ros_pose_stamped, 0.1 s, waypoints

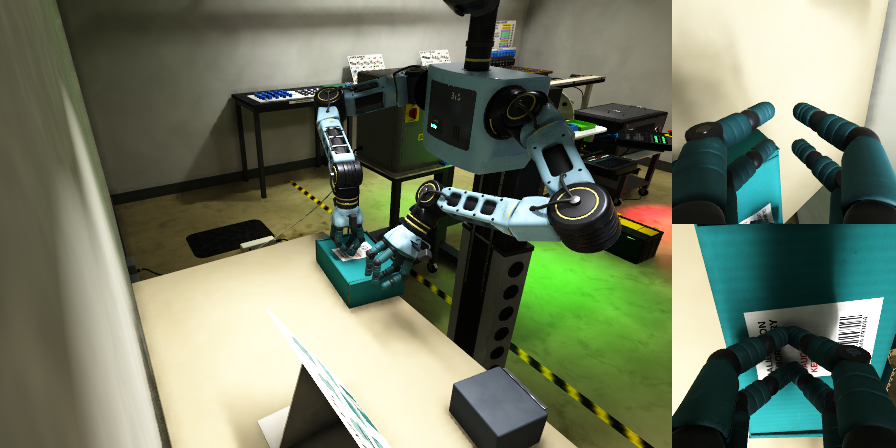R 387 -20 91, 0 1 -100, -100 -1 0, 0, tips 19 -1 129, 19 7 131, -19 8 133, -19 1 127. L 395 202 139, 60 1 -80, 80 0 60, 14, tips 18 15 131, 19 -15 131, -19 -15 131, -19 15 131. Base. Camera 748 928 689, -29 -84 -46, -94 33 -1
right_pose: {position: {x: 0.3865, y: -0.0202, z: 0.0910}, orientation: {x: -0.710, y: 0.704, z: 0.002, w: 0.005}}
right_gripper: {position: 0.0000}
right_thumb: {thumb_x: 0.0186, thumb_y: -0.0015, thumb_z: 0.1295}
right_index: {index_x: 0.0186, index_y: 0.0074, index_z: 0.1307}
right_middle: {middle_x: -0.0186, middle_y: 0.0083, middle_z: 0.1329}
right_ring: {ring_x: -0.0186, ring_y: 0.0013, ring_z: 0.1273}
left_pose: {position: {x: 0.3946, y: 0.2020, z: 0.1386}, orientation: {x: 0.669, y: 0.671, z: 0.229, w: 0.222}}
left_gripper: {position: 0.0138}
left_thumb: {thumb_x: 0.0182, thumb_y: 0.0148, thumb_z: 0.1308}
left_index: {index_x: 0.0186, index_y: -0.0153, index_z: 0.1311}
left_middle: {middle_x: -0.0186, middle_y: -0.0152, middle_z: 0.1311}
left_ring: {ring_x: -0.0186, ring_y: 0.0149, ring_z: 0.1309}
base: {forward: 0.0000, left: 0.0000, turn_left: 0.000}

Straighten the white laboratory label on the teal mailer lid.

right_pose: {position: {x: 0.4084, y: -0.0763, z: 0.0920}, orientation: {x: -0.710, y: 0.704, z: -0.002, w: 0.006}}
right_thumb: {thumb_x: 0.0186, thumb_y: 0.0264, thumb_z: 0.1090}
right_index: {index_x: 0.0186, index_y: -0.0336, index_z: 0.0951}
right_middle: {middle_x: -0.0186, middle_y: -0.0378, middle_z: 0.0909}
right_ring: {ring_x: -0.0186, ring_y: 0.0366, ring_z: 0.0954}
left_pose: {position: {x: 0.3946, y: 0.2013, z: 0.1384}, orientation: {x: 0.667, y: 0.672, z: 0.232, w: 0.225}}
left_gripper: {position: 0.0139}
left_index: {index_x: 0.0186, index_y: -0.0150, index_z: 0.1305}
left_middle: {middle_x: -0.0186, middle_y: -0.0141, middle_z: 0.1311}
base: {forward: 0.0001, left: -0.0002, turn_left: 0.000}
